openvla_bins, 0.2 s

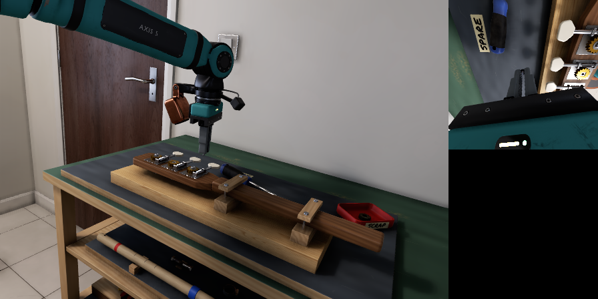R -53 -4 771, -11 95 30, -30 26 -92, 8. Camera 335, 11 -95 -30

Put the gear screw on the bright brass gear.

113 120 95 134 78 113 1
